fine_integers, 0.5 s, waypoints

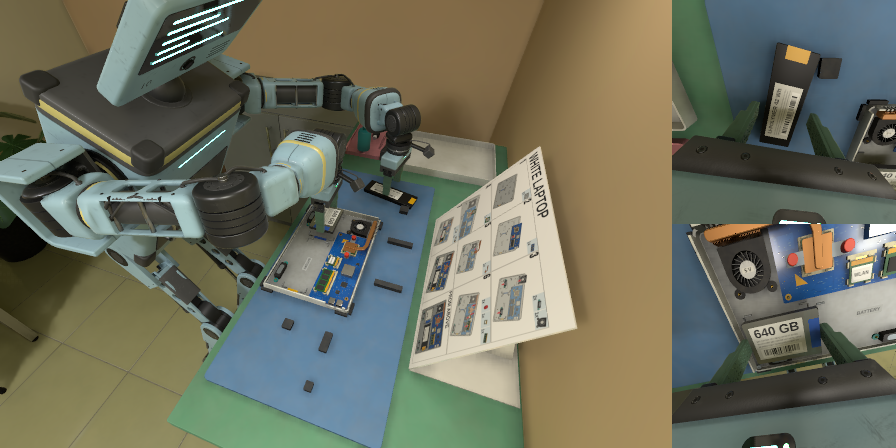R 436 84 58, 0 -5 -100, 2 -100 5, 95. L 569 287 52, 0 1 -100, -21 -98 -1, 68. Base. Camera 666 -494 646, -24 67 -71, 94 34 1
43650,8444,5793,30941,353,-9,9479,56945,28698,5196,-31159,3385,44,6756,0,0,0

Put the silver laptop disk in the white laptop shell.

43446,9008,3993,30967,359,-10,8582,57020,28672,5189,-31153,3429,41,6756,41,54,3
